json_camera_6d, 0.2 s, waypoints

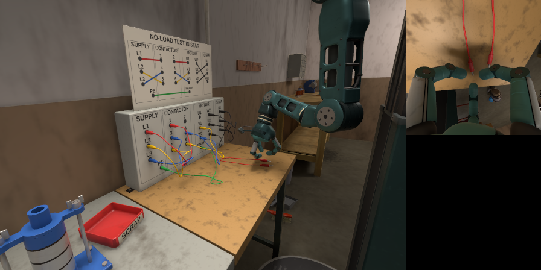R 268 88 839, 18 86 48, 80 -41 44, 26, tips 0 -23 136, 18 10 136, -18 10 136. Base. Camera 381, -4 -96 -27
{"arm": {"position": [0.268, 0.088, 0.839], "rotation": [-0.577, -0.305, 0.757, 0.797, -0.414, 0.440], "gripper": 0.026, "thumb": [0.000, -0.023, 0.136], "index": [0.018, 0.010, 0.136], "middle": [-0.018, 0.010, 0.136]}, "base": [0.000, 0.000, 0.000]}

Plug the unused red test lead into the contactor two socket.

{"arm": {"position": [0.265, 0.087, 0.842], "rotation": [-0.787, -0.292, 0.544, 0.612, -0.481, 0.627], "gripper": 0.020, "thumb": [0.000, -0.018, 0.134], "index": [0.013, 0.008, 0.134], "middle": [-0.014, 0.008, 0.133]}, "base": [0.000, 0.000, 0.000]}
